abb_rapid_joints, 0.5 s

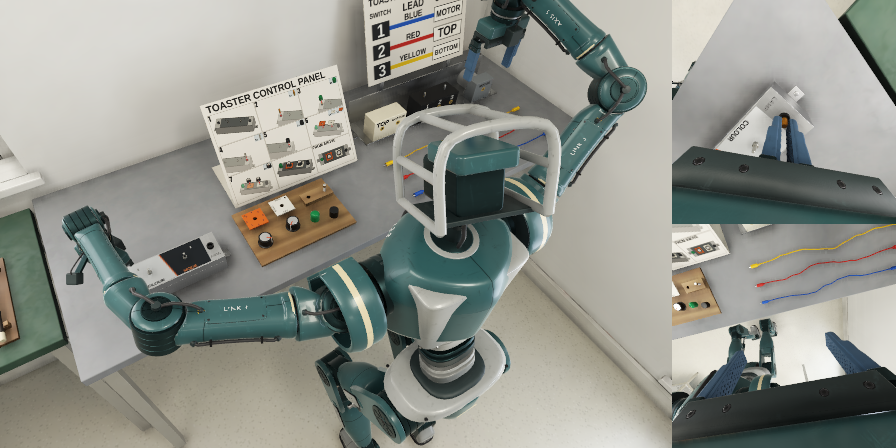R joints -5 138 36 82 -41 115 -158, 336 -344 431, 0 0 -100, 0 -100 0, 110. L joints 119 72 -125 66 -79 86 -67, 448 585 84, 1 0 -100, 85 53 1, 9. Torso joints 327. Base. Camera -277 458 1016, 52 -34 -78, -51 -86 4
T_ROB_R: MoveAbsJ [-4.6,137.6,35.9,82.0,-40.9,115.4,-158.3], vmax, fine, tool0;
T_ROB_R: g_MoveTo 110.0;
T_ROB_L: MoveAbsJ [118.8,72.0,-125.1,66.1,-79.3,86.1,-66.8], vmax, fine, tool0;
T_ROB_L: g_MoveTo 8.8;
Set_torso [327.0];
Set_base [0.0,0.0,0.0];

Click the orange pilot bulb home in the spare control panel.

T_ROB_R: MoveAbsJ [-4.7,137.6,35.9,81.9,-40.9,115.4,-158.3], vmax, fine, tool0;
T_ROB_L: MoveAbsJ [117.3,71.8,-125.2,66.0,-78.9,84.7,-66.9], vmax, fine, tool0;
T_ROB_L: g_MoveTo 0.0;
Set_base [-0.1,0.1,0.0];
